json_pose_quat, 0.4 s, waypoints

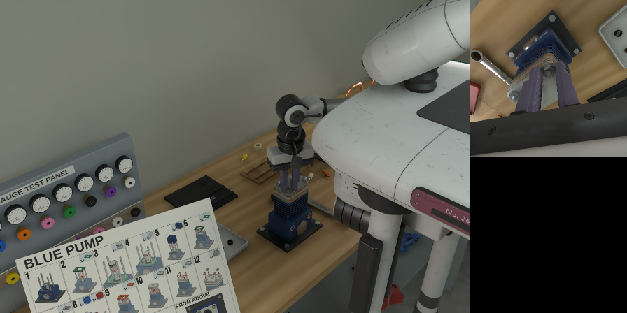R 493 -46 1003, 0 0 -100, 43 90 0, 18. Base. Camera -176 713 1751, 64 -55 -54, -67 -74 -3
{"arm": {"position": [0.493, -0.046, 1.003], "rotation": [0.000, 0.220, 0.976, 0.000], "gripper": 0.018}, "base": [0.000, 0.000, 0.000]}

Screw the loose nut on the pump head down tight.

{"arm": {"rotation": [0.000, 0.195, 0.981, 0.001], "gripper": 0.008}}
